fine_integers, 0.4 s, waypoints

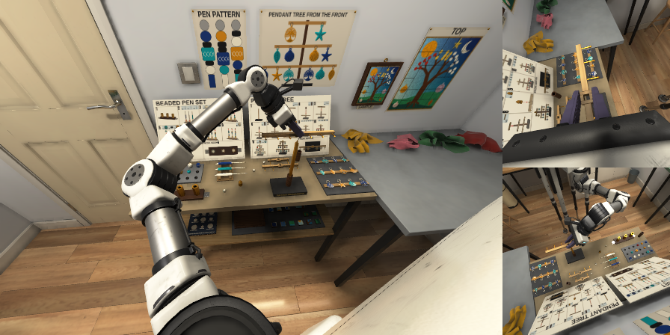R 630 -400 266, -25 -66 -71, -94 35 0, 21. Base. Camera 246 -37 543, 68 -33 -66, -44 -90 0
62954,-40029,26550,13853,-20023,5675,2132,0,0,0

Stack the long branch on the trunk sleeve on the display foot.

61673,-38970,24842,13860,-20115,5649,0,1,-2,0
